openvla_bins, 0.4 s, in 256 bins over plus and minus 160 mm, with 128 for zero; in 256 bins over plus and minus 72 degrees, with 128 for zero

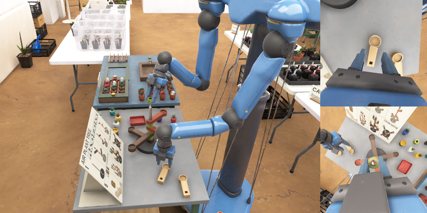R -50 -40 1332, -33 93 17, -76 -36 54, 30. L 22 281 1260, 2 75 66, 95 18 -24, 48. Base. Camera 989, 2 -85 -53

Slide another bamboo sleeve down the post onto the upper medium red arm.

128 128 128 128 128 128 54 128 135 132 128 128 128 130 128 128 128
